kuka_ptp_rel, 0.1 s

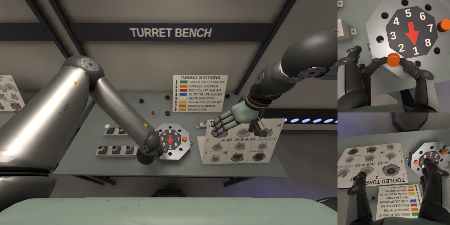R joints 141 56 -123 138 -78 26 77, 372 -264 354, 0 0 -100, 0 100 0, 126, tips 0 -75 145, 23 74 147, 0 74 147, -23 74 147. L joints 99 4 -137 129 -54 -49 -79, 401 59 103, 48 -11 -87, -27 -96 -3, 24, tips 0 21 144, 23 -78 145, 0 -21 146, -23 -78 145. Torso joints 848. Base. Head 0 50. Camera 132 -2 750, 64 0 -77, 0 -100 0

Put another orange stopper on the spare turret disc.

R: PTP_REL {A1 0.20, A2 0.01, A3 0.07, A4 -0.06, A5 -0.12, A6 0.26, A7 -0.08}
L: PTP_REL {A1 -0.30, A2 2.28, A3 2.25, A4 -1.49, A5 -0.39, A6 5.13, A7 -3.22}
L: GRIP(9.1)
SET_torso({t1 -1.5})
